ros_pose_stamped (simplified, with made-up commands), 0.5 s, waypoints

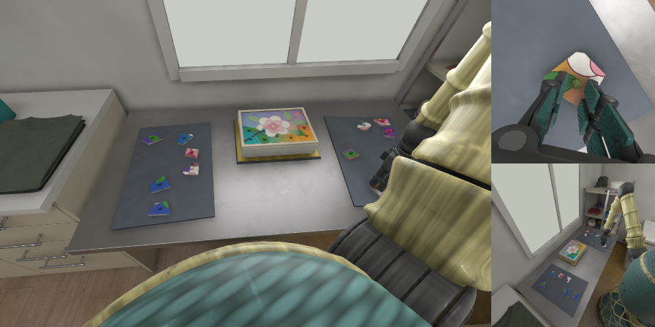R 227 -677 819, 0 -1 -100, -4 100 -1, 26. Base. Head -32 50. Camera 116 -41 1430, 55 -34 -77, -52 -85 0
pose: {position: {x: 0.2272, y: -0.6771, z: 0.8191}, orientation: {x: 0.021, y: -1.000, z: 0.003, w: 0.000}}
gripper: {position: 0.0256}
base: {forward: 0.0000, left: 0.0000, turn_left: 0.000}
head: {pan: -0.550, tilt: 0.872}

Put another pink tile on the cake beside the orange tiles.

pose: {position: {x: 0.2278, y: -0.6784, z: 0.8386}, orientation: {x: 0.021, y: -1.000, z: 0.004, w: 0.000}}
gripper: {position: 0.0092}
base: {forward: -0.0002, left: 0.0000, turn_left: 0.000}
head: {pan: -0.538, tilt: 0.862}
